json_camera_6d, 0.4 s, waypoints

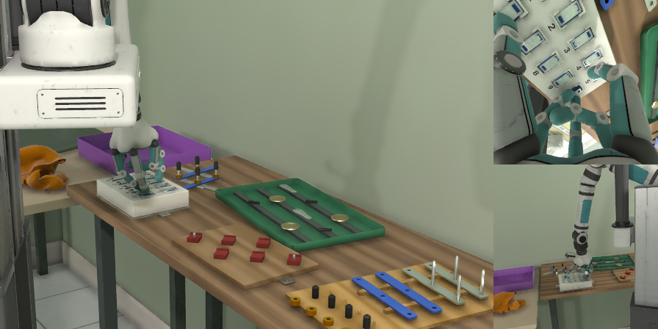R -225 41 1822, 20 92 34, 61 15 -78, 86, tips 0 -115 132, 41 -13 147, -12 -17 94, -11 14 149, -10 -4 146. Camera 634, 1 -96 -29
{"arm": {"position": [-0.225, 0.041, 1.822], "rotation": [0.768, -0.359, 0.530, 0.609, 0.154, -0.778], "gripper": 0.086, "thumb": [0.000, -0.115, 0.132], "index": [0.041, -0.013, 0.147], "middle": [-0.012, -0.017, 0.094], "ring": [-0.011, 0.014, 0.149], "little": [-0.010, -0.004, 0.146]}}

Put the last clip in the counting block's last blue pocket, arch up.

{"arm": {"position": [-0.223, 0.042, 1.823], "rotation": [0.735, -0.370, 0.568, 0.650, 0.144, -0.747], "gripper": 0.083, "thumb": [0.000, -0.115, 0.133], "index": [0.041, -0.013, 0.147], "middle": [-0.012, -0.017, 0.094], "ring": [-0.009, 0.011, 0.148], "little": [-0.011, -0.003, 0.146]}}
